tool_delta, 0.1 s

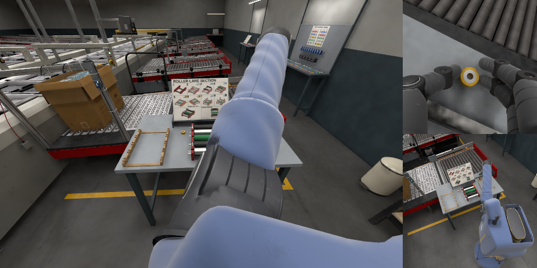R 399 627 1132, -9 75 66, 91 -21 37, 26, tips 0 -25 176, 15 23 178, -15 24 178. Base. Head -74 37. Camera 654, 0 60 80, 100 0 0

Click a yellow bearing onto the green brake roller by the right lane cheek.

R499500501499500500480t500516494i500488495m500487495 B500500500 E500500
